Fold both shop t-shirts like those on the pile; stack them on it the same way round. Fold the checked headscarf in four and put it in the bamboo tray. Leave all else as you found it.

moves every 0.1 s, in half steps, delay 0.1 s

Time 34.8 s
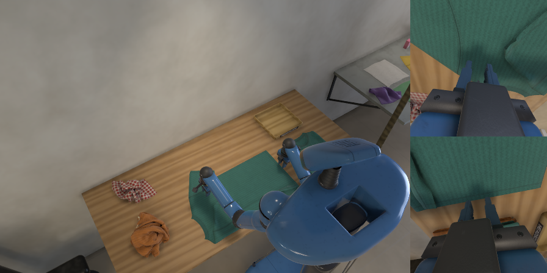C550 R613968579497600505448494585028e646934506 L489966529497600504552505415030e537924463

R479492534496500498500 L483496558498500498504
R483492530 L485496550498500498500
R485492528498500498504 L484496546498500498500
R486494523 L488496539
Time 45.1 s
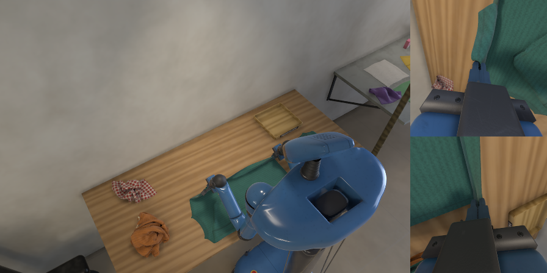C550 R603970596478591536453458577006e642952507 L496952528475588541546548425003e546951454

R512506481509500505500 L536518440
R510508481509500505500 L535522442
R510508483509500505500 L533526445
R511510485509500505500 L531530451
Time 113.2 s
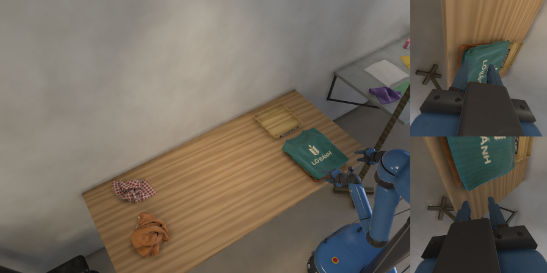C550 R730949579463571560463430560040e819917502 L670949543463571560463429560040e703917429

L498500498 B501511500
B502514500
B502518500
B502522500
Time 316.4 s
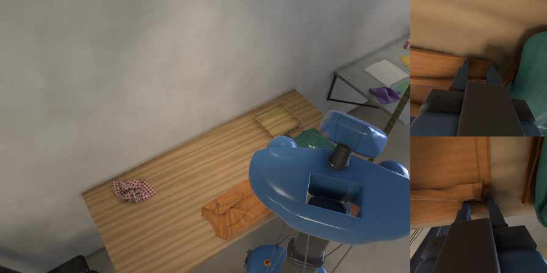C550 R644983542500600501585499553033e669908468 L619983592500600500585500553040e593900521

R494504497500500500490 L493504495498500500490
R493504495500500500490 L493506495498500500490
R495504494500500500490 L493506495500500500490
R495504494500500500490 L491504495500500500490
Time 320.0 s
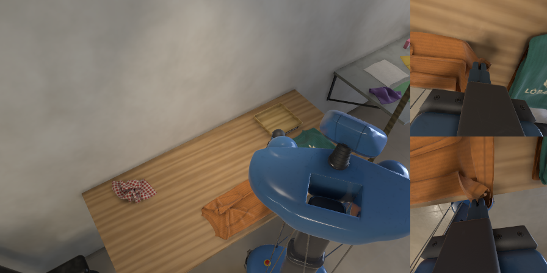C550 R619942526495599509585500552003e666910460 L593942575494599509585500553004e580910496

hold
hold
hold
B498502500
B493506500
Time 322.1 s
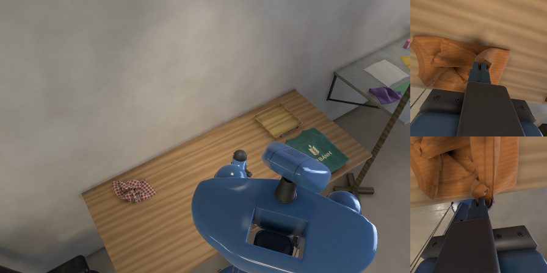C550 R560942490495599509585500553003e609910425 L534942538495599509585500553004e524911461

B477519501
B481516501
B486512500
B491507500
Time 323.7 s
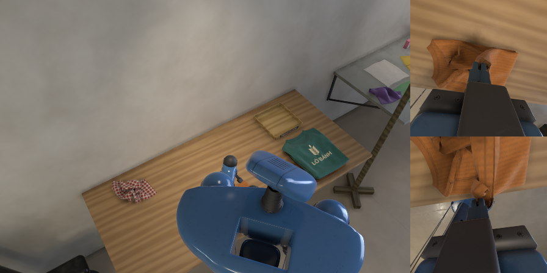C550 R548942482494599509585500553003e595910416 L522942531494599509584500554004e510911452

R506498499 L510498503 B500500506
R508498499500504500500 L514498503500504500500 B500500508
R512500501500504500500 L520500504500504500500 B500500510
R516500500500504500500 L525500506500506500500 B500499512
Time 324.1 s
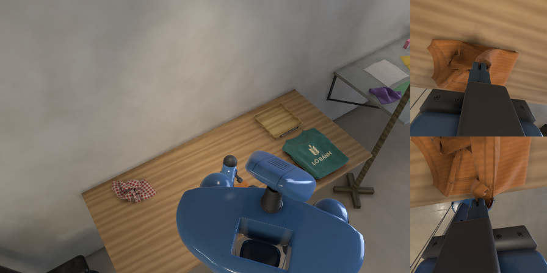C550 R548942482494599509585500553003e595910416 L522942531494599509585500553004e509910452

R518500500500506500500 L527498505500506500500 B500499514
R520500500500508500500 L531498505500506500500 B500500516
R520500500500508500500 L533500507500508498500 B500500518
R520500500500508500500 L535500509500508498500 B500499520
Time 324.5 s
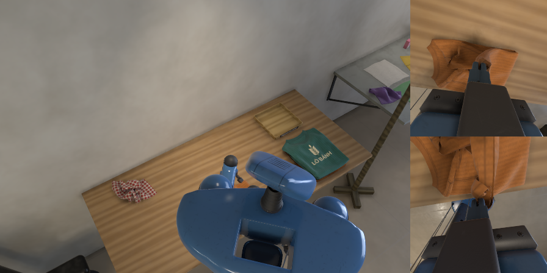C550 R548942482494599509585500553003e596911417 L522942531494599509585501553004e509910452

R522500500500508498500 L537498508502508500500 B500499521
R526498499500508498500 L541498508502508500500 B500500521
R528498499500508500500 L541500508500510500500 B500499522
R526500501500510500500 L543500508500510500500 B499499523
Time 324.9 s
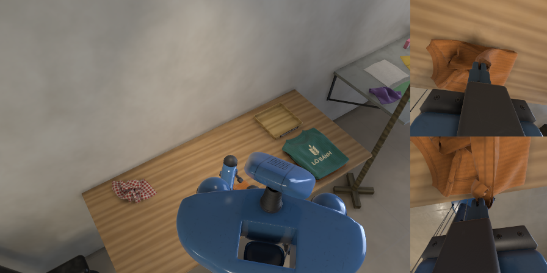C550 R548942482495599509585500553003e597911418 L522942531494599509585500553004e508909452

R526500501500510500500 L543498508500510500500 B499499523
R526500499500510500500 L543498508500510500500 B500500523
R526500499500510500500 L541500508500508498500 B500499523
R526500501500508500500 L541500510500508498500 B500499523
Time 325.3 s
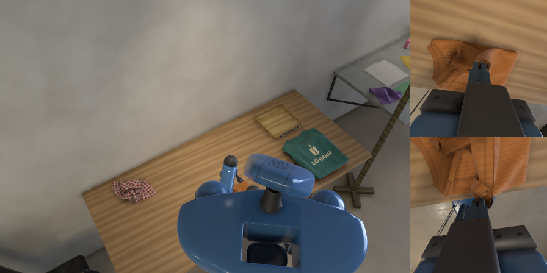C550 R548942482494599509585500553003e599912419 L522942531494599509585500553004e507908451

R526498501500508500500 L539500508500510500500 B500499522
R524498500500508500500 L539498506500508500500 B500500521
R522500500500508500500 L537498507500508500500 B500500519
R520500500500508500500 L533498507500508500500 B500499518
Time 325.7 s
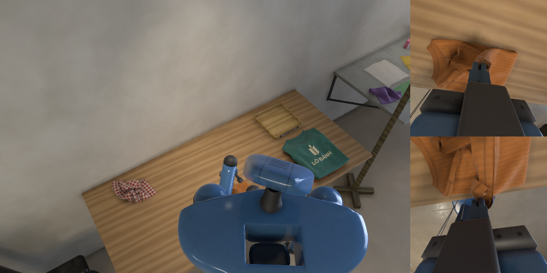C550 R548942482494599509585500553003e600912420 L522942531494599509584500553004e507906451

R518500500500506498500 L529500505500506500500 B500499517
R516500500500506498500 L527500505500506500500 B500500515
R514500501500506500500 L523498506500506500500 B500500512
R512498501 L518498504 B500500510
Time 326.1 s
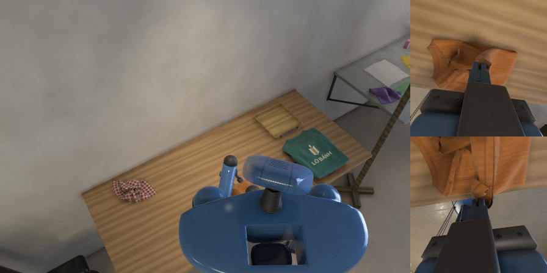C550 R548942482495599509585500553003e600912422 L522942531494599509585501553004e507905451

R510498501500502500500 L514500503502502498500 B500500509
R506500499500502500500 L510500501502502500500 B500500506
R504500498 L506500499500502500500 B500499503
hold
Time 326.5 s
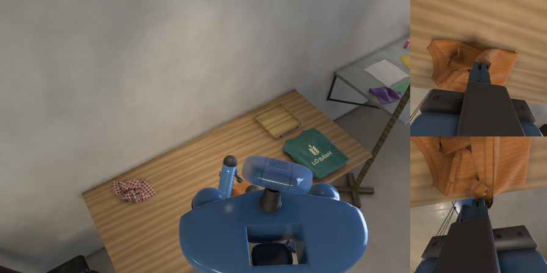C550 R548942482495599509585500553003e601913422 L522942531494599509584500554004e506905450

hold
hold
hold
R498500498 L498500498
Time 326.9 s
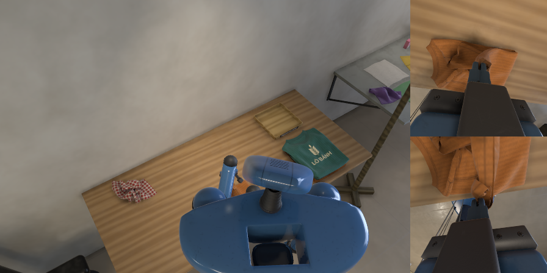C550 R548942482494599509585500553003e601913422 L522942531495599509585500553004e507905451

R493506495 L491504495
R487512491 L485510489
R483518490498500498500 L481516486498500498500
R481520488 L476520484
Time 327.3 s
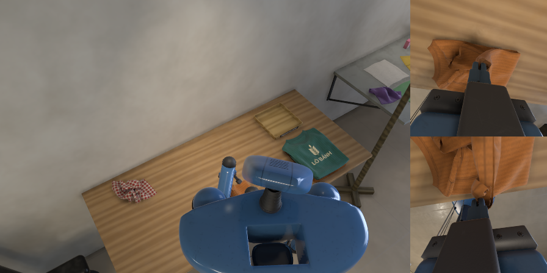C550 R546945481495600508585500553003e601913422 L519944529495600508584500553004e505906448

R477526486498500498500 L472524481498502498500
R474532484496502498500 L468530479496502498500
R472538483 L466536477
R472542483496500498500 L465542475496500498500
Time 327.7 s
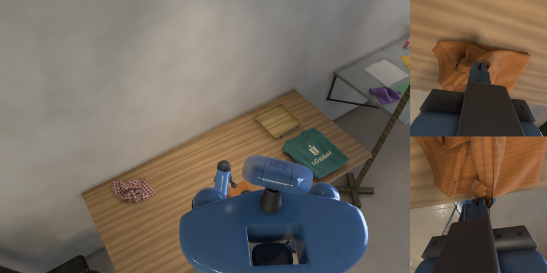C550 R541951478497600506585500553003e600913422 L513950525496600506585500553004e503907445

R474546482496500498500 L468544477
R477548486 L468548479496500498500
R479552486498500498500 L470552481
R481552488496500498500 L474552482498500498500
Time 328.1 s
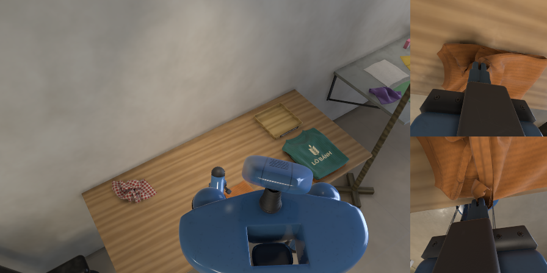C550 R535961474498600504585500553003e599912422 L506960520498600503585500553004e500909439

R485546489 L478548484498500498500
R489542491498500500500 L483544486496500498500
R491536493498500498500 L487538489
R491532495498500498500 L489532491
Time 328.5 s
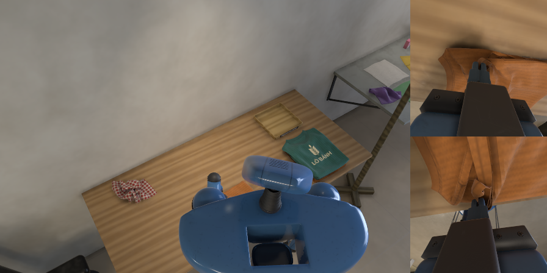C550 R532972472499600501585500553003e597912423 L502971517499600501585500553004e499910437

R494526497 L491528493500500498500
R498522496498500500500 L493524495498500498500
R500512498 L496514498
hold
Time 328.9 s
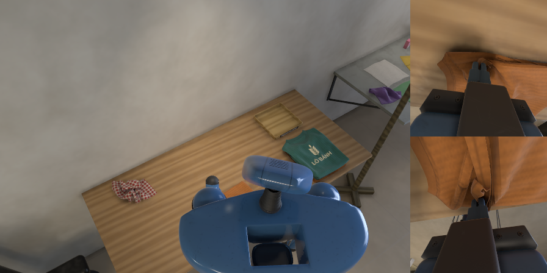C550 R531977471500600500585500553003e595912424 L500977516500600500585500553004e498910436

hold
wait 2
R498502500500500500506 L500500498500500500510
R498506498500500502513 L500502498500500500512
R498506498
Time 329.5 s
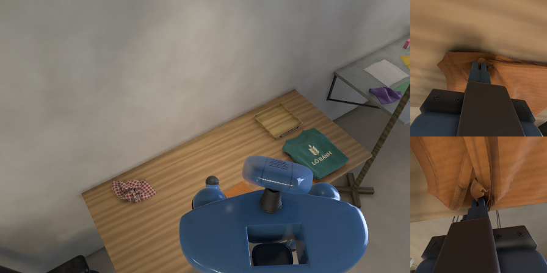C550 R531978471500600500585500552003e595912424 L500977516500600500585500553004e498910436

R498504498498500500521 L498502498500500500512
R498502498 L496502498
R496502496500500502503 L496504496500500500503
R493502495498500504500 L493502495
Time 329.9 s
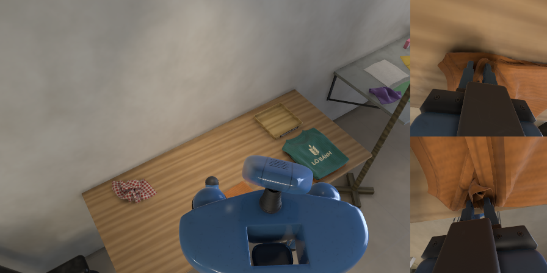C550 R531979471499600499585501552024e595912425 L499977515500600500585500553024e498910436

R491502495497500506500 L489502493
R485500491495500509500 L485502491
R481500488495500509500 L481502488
R479500486495500509500 L477500486
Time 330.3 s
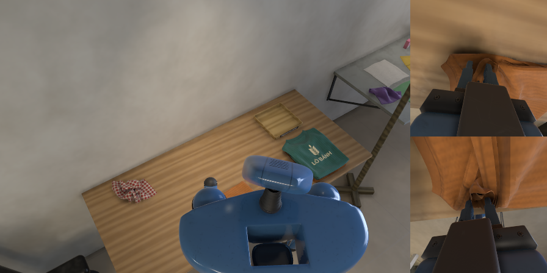C550 R528979470495600497585506552027e595912424 L497978514500600500585500553027e498911434

R477498486495500509500 L477498486
R477494486495500509500 L479494486
R479490488495500511500 L479492486
R485486491495500509500 L485488489
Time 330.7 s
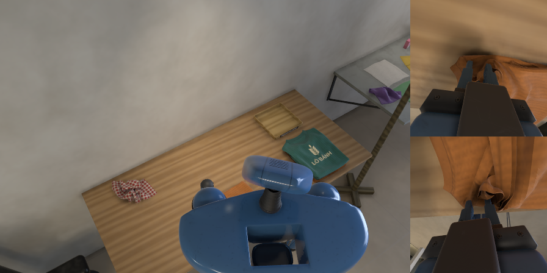C550 R523978466488599492584515552027e595912424 L491977510500600500585500553027e496911430

R494484497496500504503 L493484495500500500503
R498478498 L498478498
R502472500 L500472500
R504464504 L500466500
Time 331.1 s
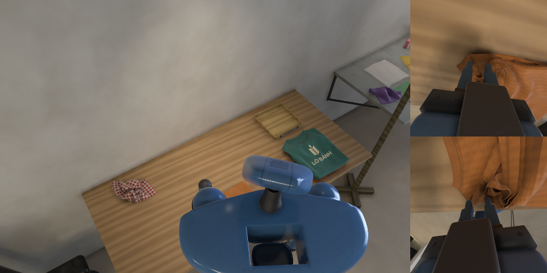C550 R521975465484598490584518552027e595912424 L490974509500600500585500553027e496912430

R505458506 L500460498
R507452505500500498500 L502454498
R509452507 L502454498
R507470505 L502472498
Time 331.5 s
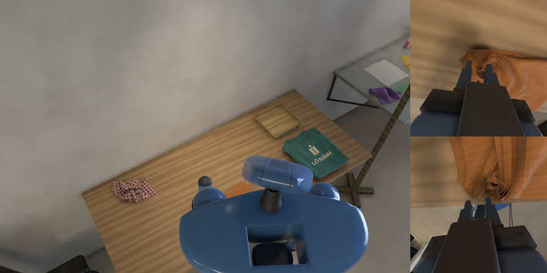C550 R523964467485598491584518552030e595912425 L490964509500600500585500553030e496912429

L500490500
L500500500
R500500500
hold
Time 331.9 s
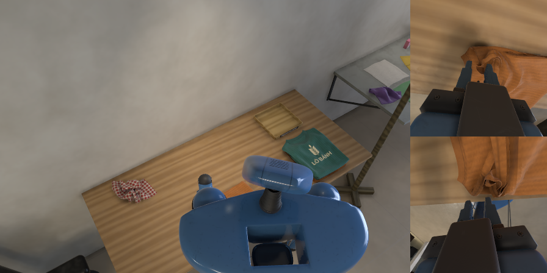C550 R523962467485598490584518552030e595912425 L490962509500600500585500553030e496912430

R500498500502500500500
B502497500
B506489500
R502500500 B513478500
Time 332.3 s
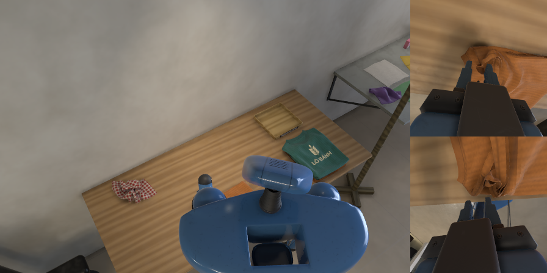C550 R523962467485599491584517552030e596912425 L490962509500600500585500553030e497912430

B519467500
B524458500
B528451500
B530448499
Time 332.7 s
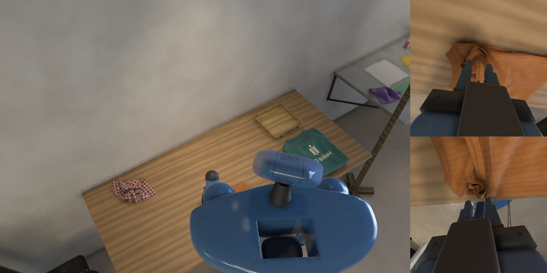C550 R536962475486599492584517552030e609912433 L503962517501600500585499553030e510912438

B530448499
R498500498 B529450500
B526456500
B521463500
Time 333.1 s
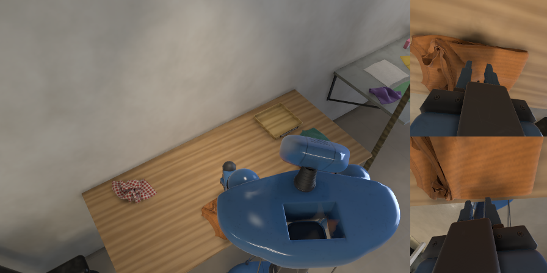C550 R560962489485598491584517552030e632912446 L527962531500600500585500553030e533912452

B516472500
B510483500
hold
hold
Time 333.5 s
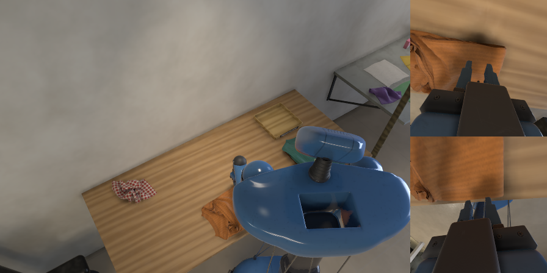C550 R573962498485598491584518552030e644912454 L540962539500600500585500553030e545912460

R496502498500500498503 L498502500500500500503 B500500500
R505506506500500498506 L509506507498500504506
R517512512 L524512516497500506500
R522516516500500500504 L530514521495500509511
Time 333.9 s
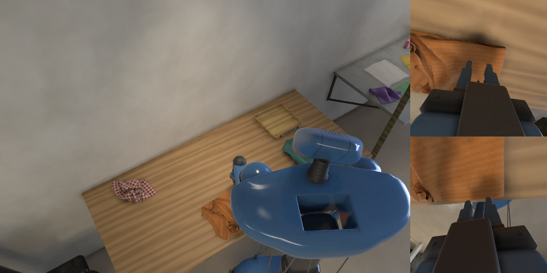C550 R572963497486599491584517552036e644912455 L540963539499600499585501553030e546911461

R522518518 L530516521495500509500
R518518516502500500504 L528518521495500509503
R515516515502500498500 L526516520495500509500
R513514513 L524514518497500508500
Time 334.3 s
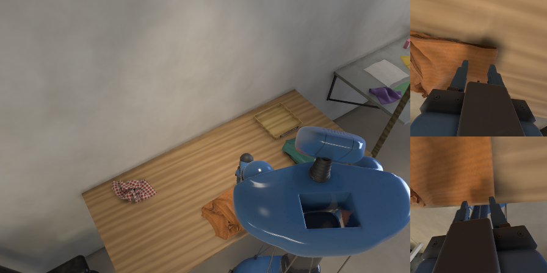C550 R577966502486599491584517552044e646912454 L547967545492600495585509552044e548910467

R511510511 L519512514497500506500
R511508509502500500500 L515508511
L511502505
R502502500500500498503 L504500500500500500503
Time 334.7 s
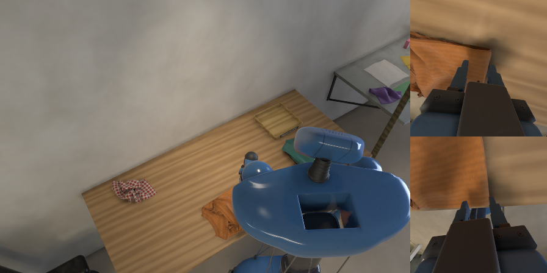C550 R580969504487599492584515552044e646912454 L551969548487599492584515552044e550908473

hold
hold
hold
hold
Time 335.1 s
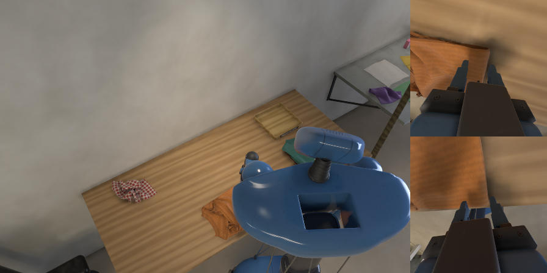C550 R580969504488599492584515552047e646912455 L551969548487599492584515552047e550908473

hold
hold
hold
R500506500 L498506500
